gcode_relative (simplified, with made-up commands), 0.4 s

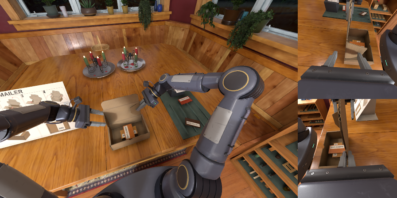R 458 -83 918, -6 77 -64, 100 7 0, 5. L 443 114 918, 5 -77 -64, -100 -6 0, 64. Base. Head -17 46. Camera 50 -24 1420, 66 -20 -72, -29 -96 0

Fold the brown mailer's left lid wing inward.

T1 G91 G1 X0.0 Y0.0 Z0.0 A0.0 B0.0 C0.0 S0.0
T2 G91 G1 X4.7 Y-28.1 Z0.2 A0.1 B0.1 C-0.1 S24.4
